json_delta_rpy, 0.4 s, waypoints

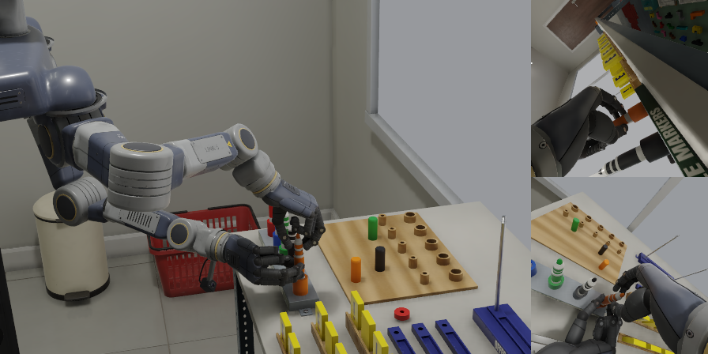R 446 -345 125, -1 -1 -100, 95 -32 -1, 18, tips 14 30 124, 24 63 125, 6 64 125, -10 40 59, -22 40 54. L 443 -346 71, 94 -35 -5, 35 94 0, 12, tips 15 -32 124, 24 -60 125, 6 -60 125, -10 -43 55, -22 -42 51. Base. Camera -191 -1640 905, 37 83 -41, 91 -42 -4

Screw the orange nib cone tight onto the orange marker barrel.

{"right": {"position": {"x": 0.8, "y": -2.0, "z": 0.8}, "rotation": {"roll": 0.3, "pitch": -0.6, "yaw": 32.6}, "grip": 0.20, "thumb": {"thumb_x": 0.1, "thumb_y": -0.5, "thumb_z": 0.0}, "index": {"index_x": 0.0, "index_y": 1.0, "index_z": 0.0}, "middle": {"middle_x": 0.0, "middle_y": 0.1, "middle_z": 0.0}, "ring": {"ring_x": 0.0, "ring_y": 0.0, "ring_z": 3.8}, "little": {"little_x": 1.2, "little_y": -1.4, "little_z": 5.0}}, "left": {"position": {"x": 0.6, "y": 0.4, "z": -0.3}, "grip": 0.00, "thumb": {"thumb_x": 1.6, "thumb_y": -18.1, "thumb_z": -6.0}, "index": {"index_x": -1.8, "index_y": 9.1, "index_z": -2.7}, "middle": {"middle_x": -0.1, "middle_y": 8.3, "middle_z": -3.9}, "ring": {"ring_x": -0.1, "ring_y": -0.3, "ring_z": -0.2}, "little": {"little_x": 0.4, "little_y": 0.0, "little_z": 0.0}}, "base": {"forward": 0.1, "left": 0.0, "turn_left": 0.0}}
